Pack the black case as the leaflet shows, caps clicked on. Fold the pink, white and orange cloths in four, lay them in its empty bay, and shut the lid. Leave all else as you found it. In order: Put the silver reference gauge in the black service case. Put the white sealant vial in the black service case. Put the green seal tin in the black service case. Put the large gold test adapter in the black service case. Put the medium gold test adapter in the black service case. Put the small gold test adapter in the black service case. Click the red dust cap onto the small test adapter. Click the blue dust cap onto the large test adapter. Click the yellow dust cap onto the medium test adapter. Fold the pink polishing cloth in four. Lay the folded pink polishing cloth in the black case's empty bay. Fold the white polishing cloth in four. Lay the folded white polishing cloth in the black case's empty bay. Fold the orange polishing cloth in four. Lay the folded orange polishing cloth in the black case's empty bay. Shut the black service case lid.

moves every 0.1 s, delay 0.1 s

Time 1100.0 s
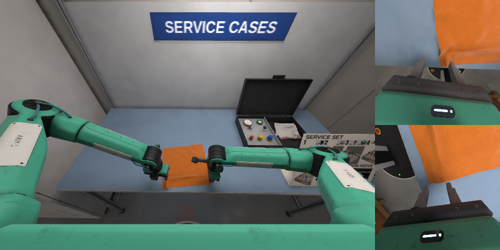C546 R529669319500600500499500600048e620601304 L462668316500600500598500478059e383564318 E500546

R506493511500498500500 L492494510500518500500e489499493
R506493511 L492494510500517500500e492496495
R505492512501499500503 L492494509500517500500
R506493511500498500500 L492494509500517500500
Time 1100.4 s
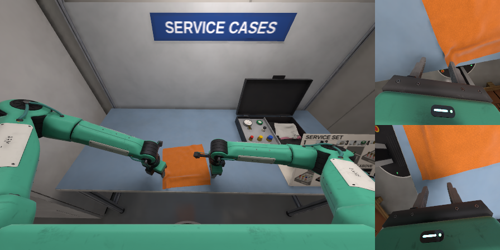C546 R532666324500600500497500600052e621599304 L459665321500600500590500456059e380563316 E500546

R506494511500498500500 L492494510500517500500
R506493512 L492494509500517500500e495496496
R506492511500499500503 L492494509500518500500e490501493
R506493511500498500500 L492493509500517501500e491500494
